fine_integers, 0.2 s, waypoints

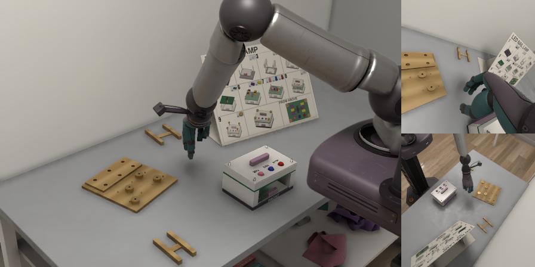R 571 86 118, -1 1 -100, 78 -63 -2, 29, tips 15 25 125, 24 68 125, 6 69 125, -10 40 66, -21 39 59. Base. Camera -357 961 891, 62 -61 -49, -69 -73 3
57077,8622,11787,-28196,-13526,78,2877,1483,2479,12457,2404,6848,12523,619,6864,12506,-971,4019,6581,-2137,3874,5939,0,0,0

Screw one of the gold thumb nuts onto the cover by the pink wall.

61624,13375,8696,-29585,-10406,54,2908,1496,2458,12459,2402,6854,12521,618,6937,12509,-975,4010,6583,-2100,3880,5912,-6,-9,1
